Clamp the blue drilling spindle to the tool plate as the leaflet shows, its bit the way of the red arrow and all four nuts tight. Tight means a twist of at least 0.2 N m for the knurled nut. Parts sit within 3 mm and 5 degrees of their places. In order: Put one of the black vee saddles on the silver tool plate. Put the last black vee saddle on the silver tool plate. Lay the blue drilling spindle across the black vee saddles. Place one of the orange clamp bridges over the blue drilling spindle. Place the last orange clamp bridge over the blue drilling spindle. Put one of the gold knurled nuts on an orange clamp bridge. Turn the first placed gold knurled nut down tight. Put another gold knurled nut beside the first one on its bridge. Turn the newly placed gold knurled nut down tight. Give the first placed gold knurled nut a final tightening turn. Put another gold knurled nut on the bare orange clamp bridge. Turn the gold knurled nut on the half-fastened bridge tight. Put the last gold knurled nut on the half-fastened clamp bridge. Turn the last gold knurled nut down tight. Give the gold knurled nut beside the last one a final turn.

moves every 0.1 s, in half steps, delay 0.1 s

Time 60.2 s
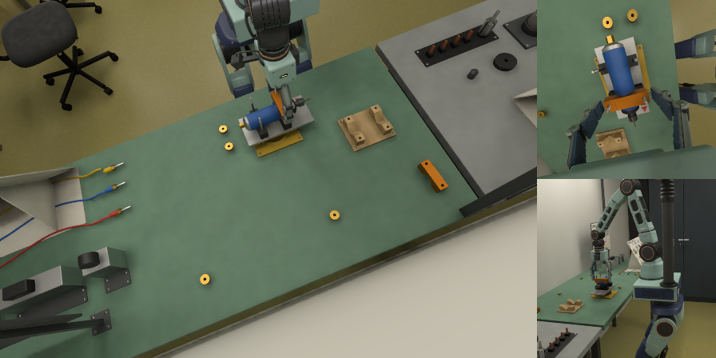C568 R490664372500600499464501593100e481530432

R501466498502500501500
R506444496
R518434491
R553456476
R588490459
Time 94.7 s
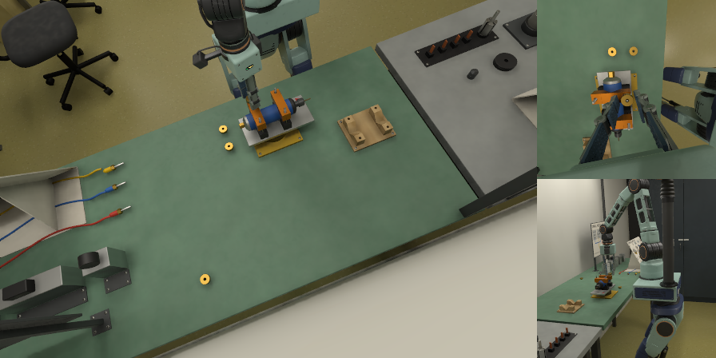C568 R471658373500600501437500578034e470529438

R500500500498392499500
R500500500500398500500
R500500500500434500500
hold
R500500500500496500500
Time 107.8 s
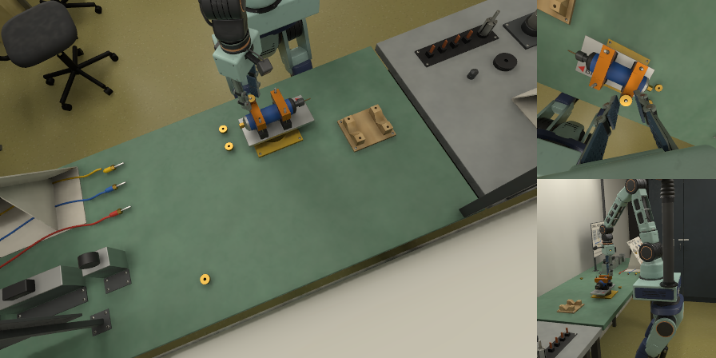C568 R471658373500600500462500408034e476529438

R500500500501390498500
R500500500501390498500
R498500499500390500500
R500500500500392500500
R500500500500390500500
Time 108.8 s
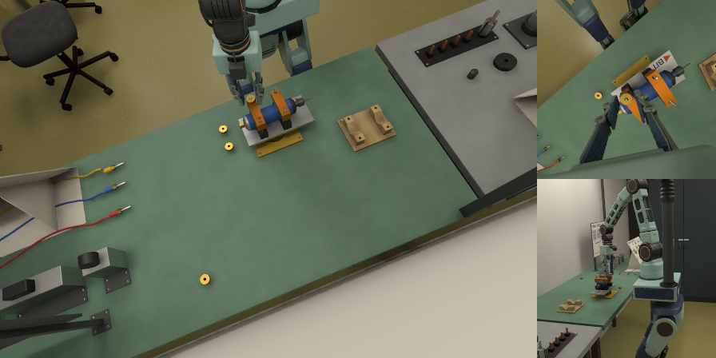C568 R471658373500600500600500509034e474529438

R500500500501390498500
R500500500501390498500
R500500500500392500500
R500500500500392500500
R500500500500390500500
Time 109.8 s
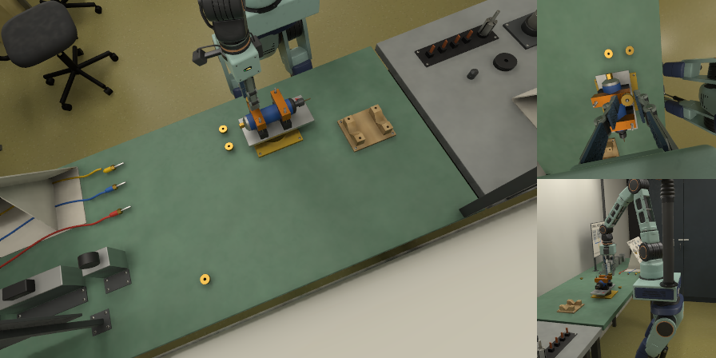C568 R471658373500600500446500584034e470529438

R500500500500392500500
R500500500500398500500
R500500500500434500500
hold
hold
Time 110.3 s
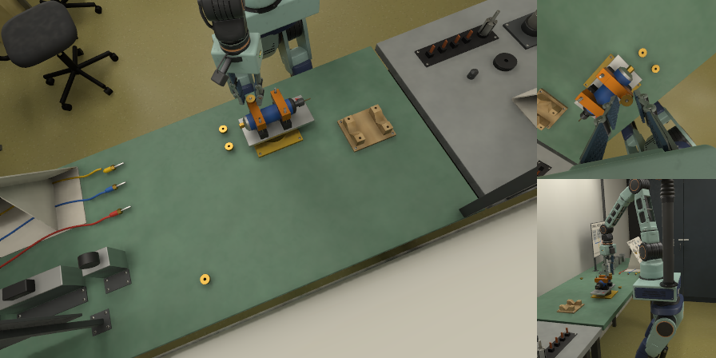C568 R471658373500600500401500511034e469529438

hold
R500500500500500500465
hold
hold
hold
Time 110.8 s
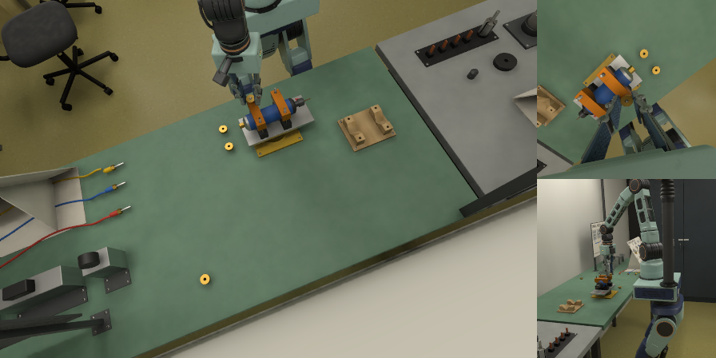C568 R471658373500600500400500510025e469529438

hold
hold
R500500500500524500500
R500500500500568500500
R500500500500600500500
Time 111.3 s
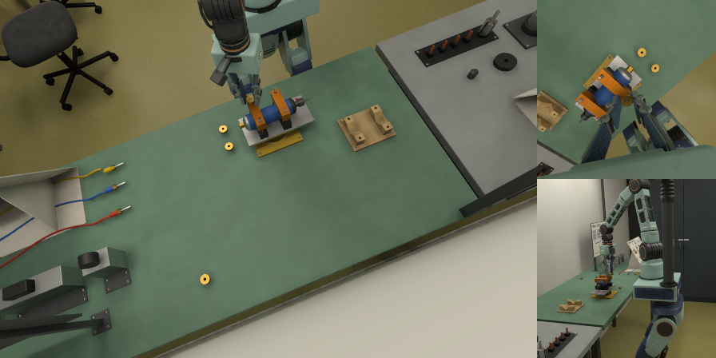C568 R471658373500600500403500524024e469529438

R500500500500608500500
R502500501500610500500
R502500501500608500500
R503500499500608500500
R503500499500610500500
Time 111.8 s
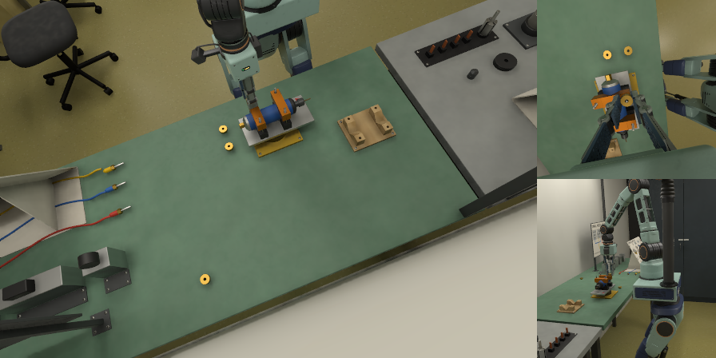C568 R471658373500600500468500595024e471529438

R503500499500610500500
R503500497500610500500
R503500497500610500500
R503500497500608500500
R502500494500612500500
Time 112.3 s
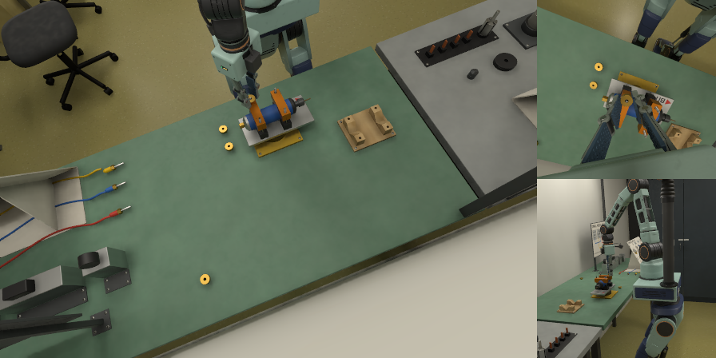C568 R471658374500600500564500576024e472529438

R502500494500610500500
R502500494500608500500
R502500494498610499500
R500500494498610499500
R500500494498610499500
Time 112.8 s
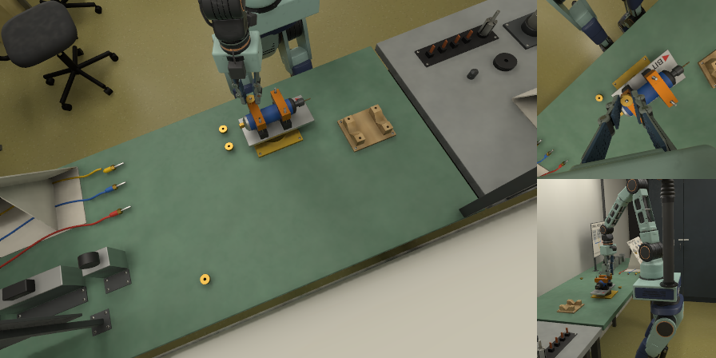C568 R471658374500600501599500484024e474529438

R500500494499608502500
R498500493499610502500
R498500495499610502500e497500501
R498500495499608502500
R498500495499610502500
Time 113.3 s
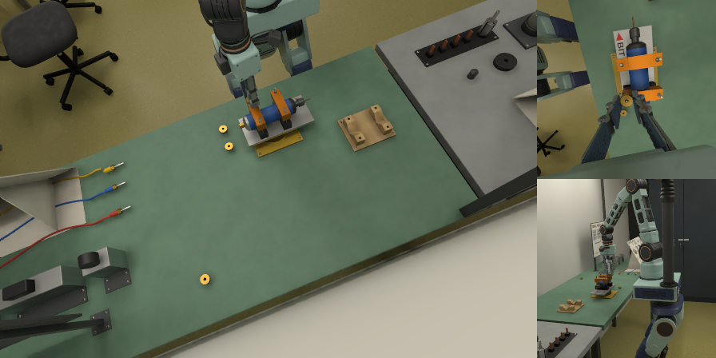C568 R471658374501600501538500408024e475529438

R497500497499610502500
R497500497499610502500
R497500497499612502500
R496500499499610502500
R496500499499608502500
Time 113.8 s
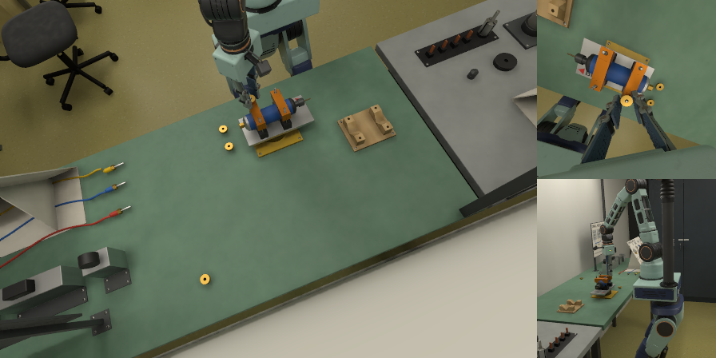C568 R471658373501600500441500420024e476529438

R498500499499610502500
R498500499502610501500
R498500499502586501500
R500500500500540500500
hold
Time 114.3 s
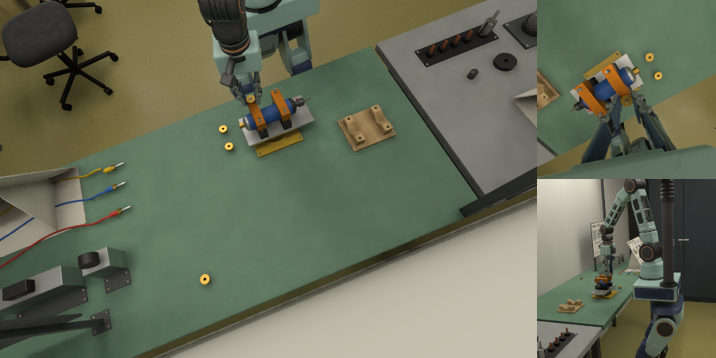C568 R471658373501600500400501495024e477529437

hold
R500500500500500500512
hold
hold
hold
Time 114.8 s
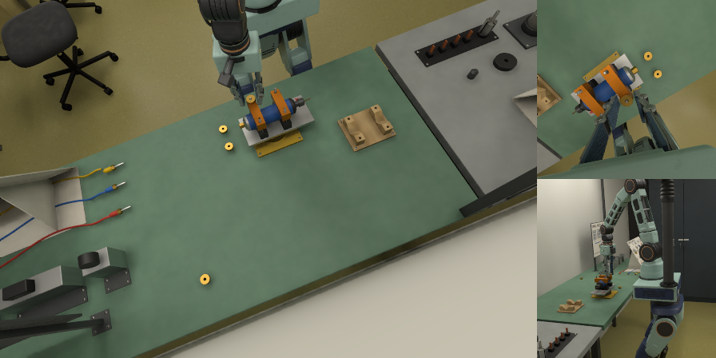C568 R471658373501600500400501497036e477529438

hold
hold
R500482500500500500506
R498466499500496500500
R486456491500474500500
R474458478500450500500
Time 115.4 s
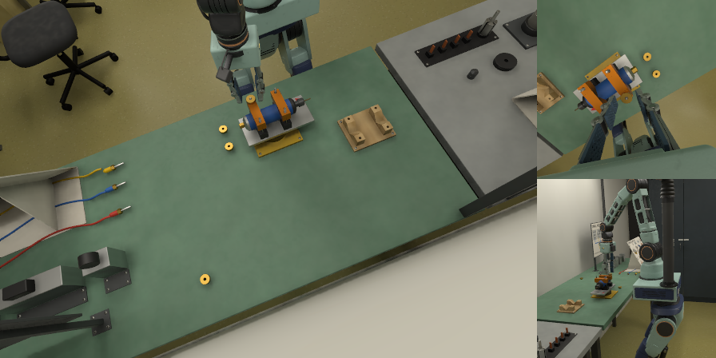C568 R471654373501600500400501494042e477528440

R466478469500430500500
R463500466500418500500
R461510465500414500500
R459512465499412502500
R461516467499412502500
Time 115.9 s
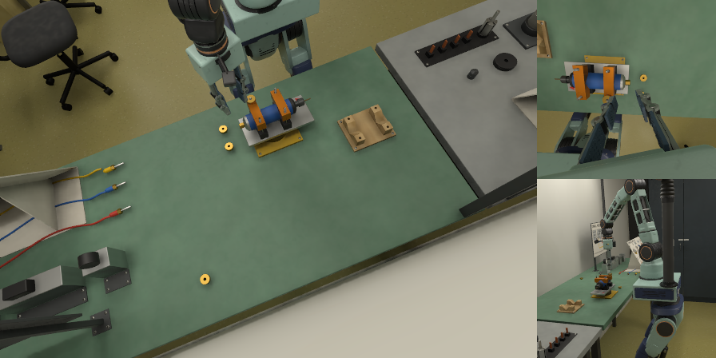C568 R461650364501600500428501430042e475529436

R464524469500412500500
R469534474500414500500
R472542478498412499500
R481544483498412499500
R486548487498412499500
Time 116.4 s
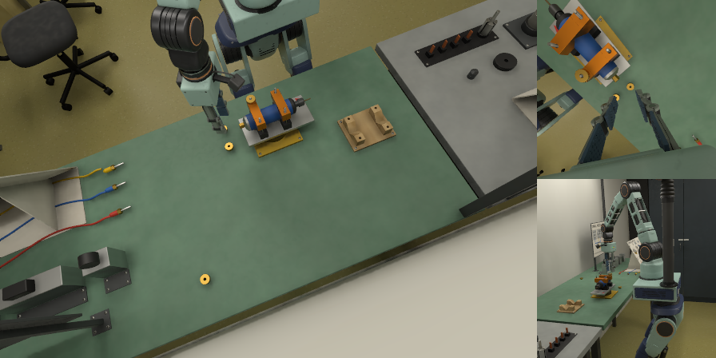C568 R452659357501600500501500400042e471534424

R489552490498412499500e468518470
R492554493500412500500e466520469
R494558498499422502500e469522468
R498560499497436501500e473522467
R500552500498460499500e482520473
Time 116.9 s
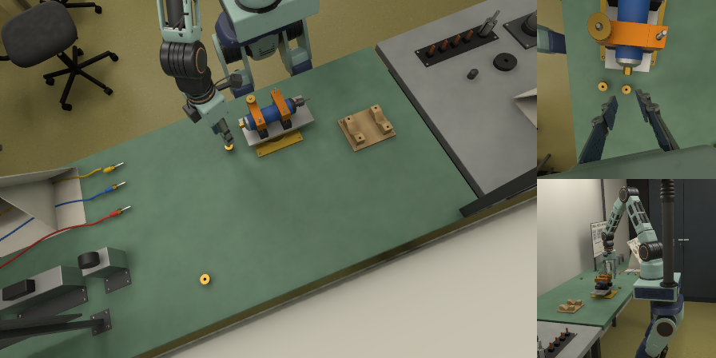C568 R450674355500600500571500429042e463539415

R500538500
R500518500
R500504500
hold
hold
R500510500
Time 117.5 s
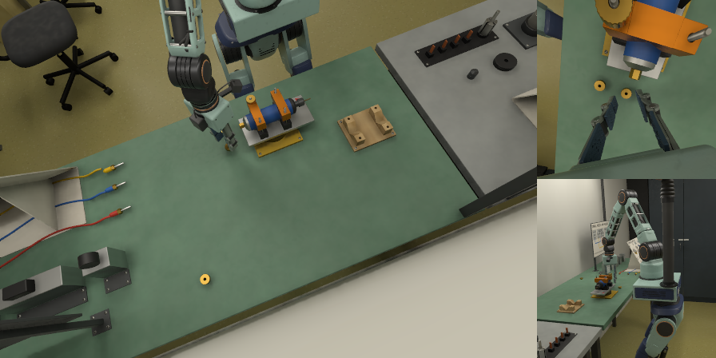C568 R450680355500600500579500438042e460543410

R499520502
R499530502
R500532500
R502528501
R500520500
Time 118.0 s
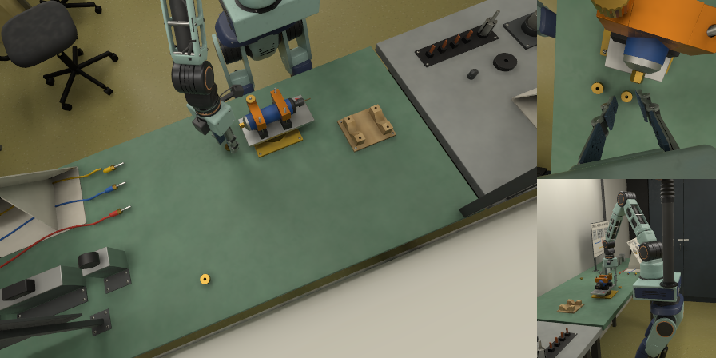C568 R450686355500600500579500438042e459545407

R500512500
R500504500
hold
hold
R500500500500500500460
R500500500500500500460
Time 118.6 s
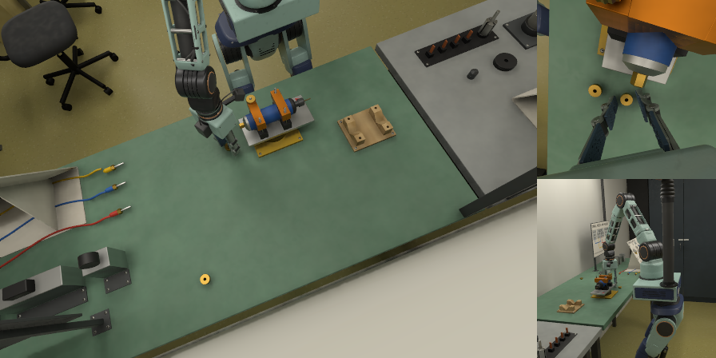C568 R450689355500600500579500438042e459547405

R500500500500500500460
R500500500500500500465
hold
hold
hold
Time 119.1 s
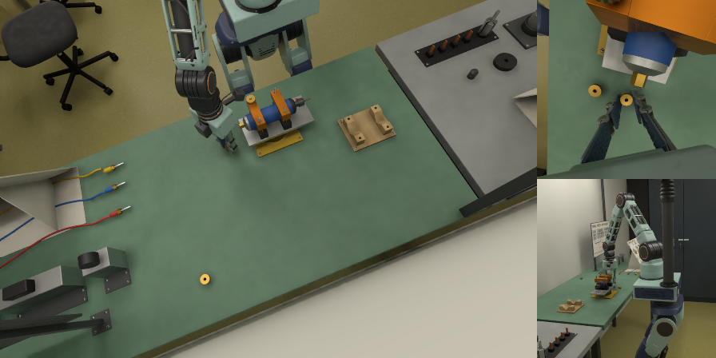C568 R450689355500600500579500438024e459547405

hold
R500484500
R500464500
R500438500
R500420500
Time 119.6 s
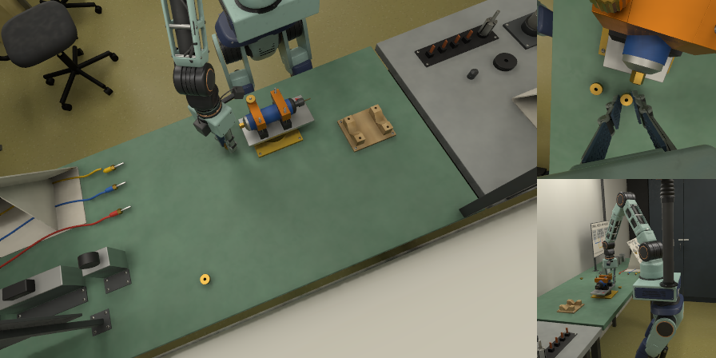C568 R450685355500600500579500438024e459545407

R500412500502496501500
R500412500502490501500
R503428499500464500500
R502446501501434498500
R504462501503418499500
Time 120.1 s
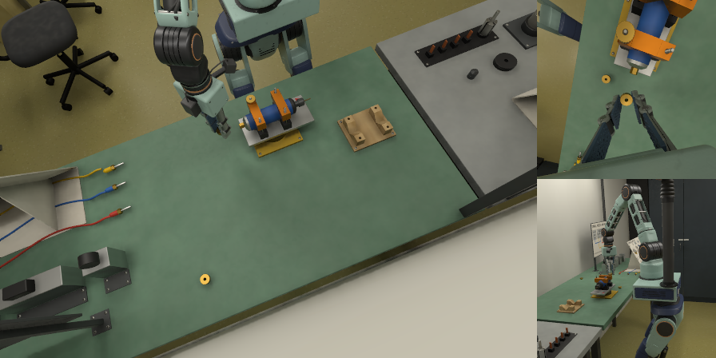C568 R450664355500600499586500448024e463536421

R504468499502414501500
R506472500500414500500
R508472501500416500500
R509472503500416500500
R510474501500414500500e492494518
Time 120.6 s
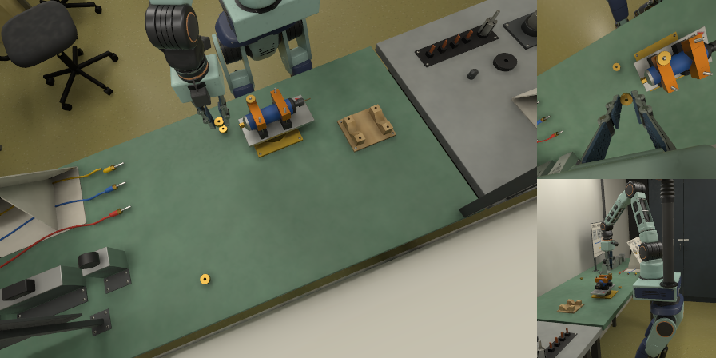C568 R452654355500600500597500524024e462534427

R514476503500414500500e490496516
R516476503500414500500
R520478503500416500500
R522480503500414500500
R524484504503412499500
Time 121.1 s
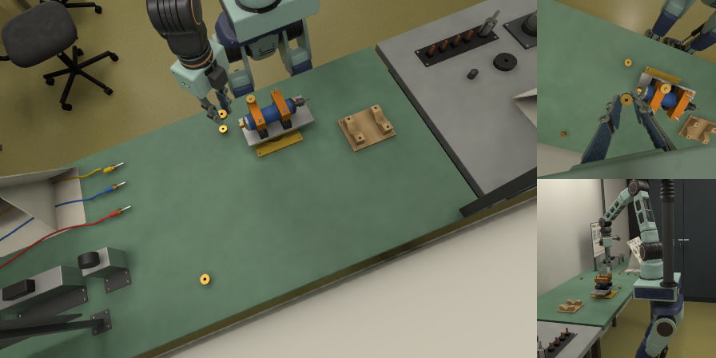C568 R456648356500600499550501587024e461532432

R526488505503414499500
R527492503500416500500
R528494505500414500500
R530496506500414500500
R530498506501416498500
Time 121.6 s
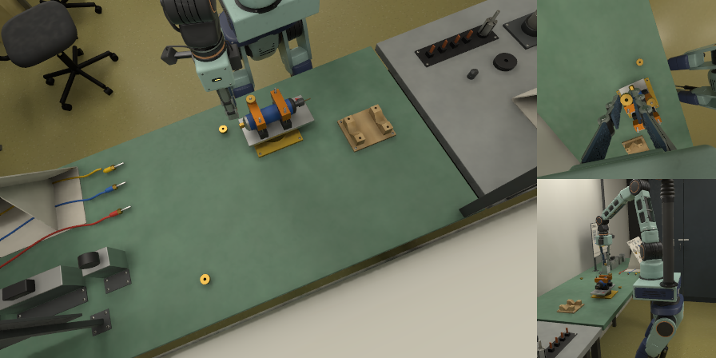C568 R463645357500600500471500596024e462531434

R530498504501414498500
R530500504500414500500
R530500506500414500500e490500503
R530500506501414498500
R532508507501420498500
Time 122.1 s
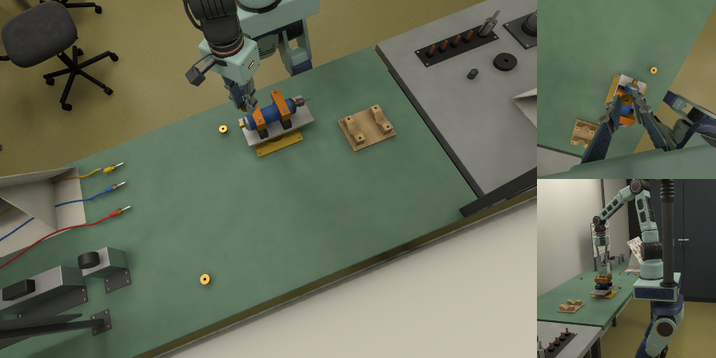C568 R471644359500600500411500546024e461531435

R534518505501430498500
R525526502500456500500
R510528501498484499500
R502518501
hold
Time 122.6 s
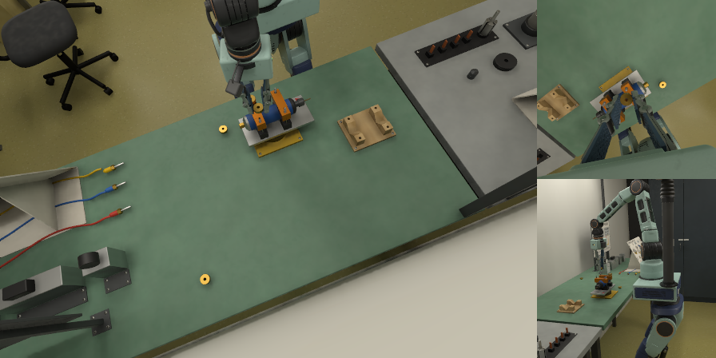C568 R478649360500600500400500497024e459532432

R500500500500500500500
R500500500
hold
R499502497
R498506493
R499508491
R498510493
